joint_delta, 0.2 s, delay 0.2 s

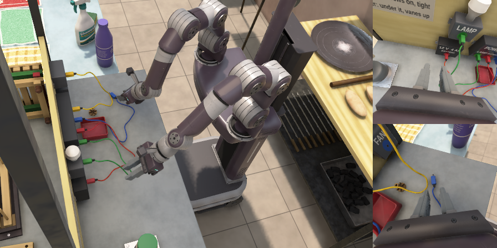R joints -28 20 47 92 110 -43 148, 443 -146 64, 35 -54 -77, -84 -54 0, 27. L joints 16 -14 63 87 90 12 78, 523 274 198, 71 -2 -71, -2 -100 1, 27. Torso joints 673. Base. Camera 669 806 1324, -29 -49 -82, -94 31 14

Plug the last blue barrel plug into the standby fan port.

R534542493459497492499500 L500499500501500500500500 B500500500
